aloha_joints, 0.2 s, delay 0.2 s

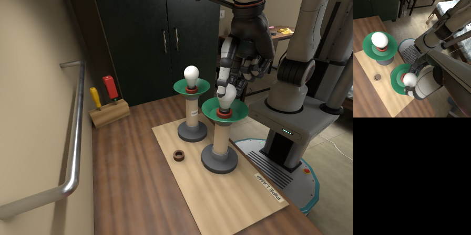R joints -8 4 89 -44 122 131, 526 38 306, 41 10 -91, -88 -23 -42, 48, tips 21 31 177, 34 101 178, 9 100 178, -14 61 79, -31 59 72. Torso joints 404. Base. Camera 889 346 555, -42 -69 -59, -83 56 -6
[-0.132, 0.069, 1.560, -0.767, 2.129, 2.285, 0.35, 0.021, 0.031, 0.177, 0.034, 0.101, 0.178, 0.009, 0.100, 0.178, -0.014, 0.061, 0.079, -0.031, 0.059, 0.072, 0.404, 0.000, 0.000, 0.000]

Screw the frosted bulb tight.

[-0.119, 0.097, 1.527, -0.670, 2.126, 2.727, 0.24, 0.024, 0.046, 0.174, 0.033, 0.093, 0.176, 0.009, 0.094, 0.176, -0.014, 0.061, 0.079, -0.030, 0.059, 0.072, 0.404, 0.000, 0.000, 0.000]
